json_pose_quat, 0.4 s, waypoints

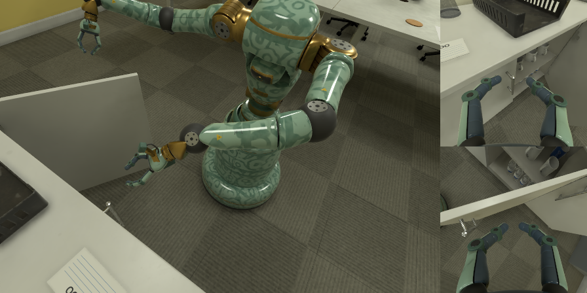R 352 -556 790, 51 7 -86, 64 -70 31, 12, tips 0 -11 96, 0 11 97. L 614 -92 787, 69 -55 -48, -63 -78 -2, 29, tips 0 20 97, 0 -20 97. Camera 741 174 1234, -56 -26 -79, -53 84 11
{"right": {"position": [0.352, -0.556, 0.790], "rotation": [0.068, 0.886, 0.379, 0.257], "gripper": 0.012, "thumb": [0.000, -0.011, 0.096], "index": [0.000, 0.011, 0.097]}, "left": {"position": [0.614, -0.092, 0.787], "rotation": [0.162, 0.809, -0.293, 0.483], "gripper": 0.029, "thumb": [0.000, 0.020, 0.097], "index": [0.000, -0.020, 0.097]}}

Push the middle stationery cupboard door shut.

{"right": {"position": [0.353, -0.555, 0.719], "rotation": [0.065, 0.888, 0.379, 0.253], "thumb": [0.000, -0.012, 0.096]}, "left": {"position": [0.614, -0.092, 0.713], "rotation": [0.163, 0.811, -0.293, 0.479], "thumb": [0.000, 0.021, 0.097], "index": [0.000, -0.019, 0.097]}}
